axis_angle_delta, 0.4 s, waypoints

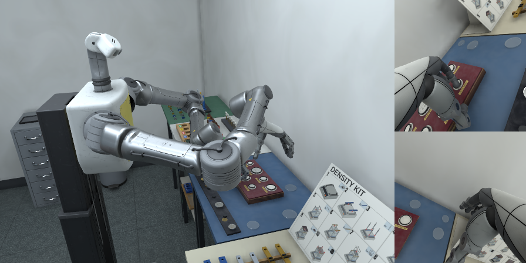R 647 -116 274, 0 0 -100, 100 0 0, 104, tips 9 -10 133, 25 112 135, 7 113 135, -11 113 131. L 540 50 75, 1 -3 -100, -93 38 -2, 24, tips 15 -23 123, 17 -79 123, 7 -47 80, -11 -43 71. Base. Camera 335 -1167 851, 4 91 -40, 100 -7 -6

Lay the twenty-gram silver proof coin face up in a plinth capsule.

right position: 0.0 -0.1 0.0; rotation: 0.97 -0.22 0.06 0.1
left position: -8.8 -9.0 -2.4; rotation: -0.14 0.00 -0.99 5.5; gripper: 2.4; thumb: 0.0 0.0 0.0; middle: 0.0 0.0 0.0; ring: 0.0 0.0 0.0
base: 0.0 0.0 0.0
